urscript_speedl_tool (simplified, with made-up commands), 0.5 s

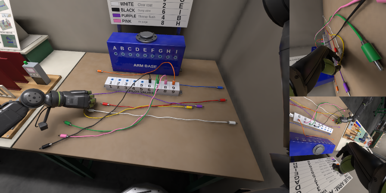R 74 29 549, -10 60 80, -68 54 -49, 15, tips 15 26 124, 15 68 125, 6 44 74, -10 40 66, -21 39 60. L -258 488 400, 12 69 71, -99 0 17, 0, tips 11 -37 123, 20 -57 126, 7 -44 71, -10 -40 63, -21 -39 57. Base. Head -8 49. Camera 505, 0 75 66, 100 0 0

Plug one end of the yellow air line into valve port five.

right: speedl(in_tool([-0.001, 0.001, 0.000, 0.00, 0.00, 0.00]), a=5)
right: rq_move(218)
right: set_thumb([0.000, 0.000, 0.000])
right: set_index([0.000, 0.000, 0.000])
right: set_middle([0.000, 0.000, 0.000])
right: set_ring([0.000, 0.000, 0.000])
right: set_little([0.000, 0.000, 0.000])
left: speedl(in_tool([0.000, 0.001, 0.000, 0.00, 0.00, 0.00]), a=5)
left: rq_move(254)
left: set_thumb([0.004, 0.000, 0.000])
left: set_index([0.000, -0.002, 0.001])
left: set_middle([0.000, 0.000, -0.010])
left: set_ring([0.000, 0.000, -0.008])
left: set_little([0.001, -0.001, -0.007])
set_base([0.000, 0.000, 0.000])
set_head([0.00, 0.00])
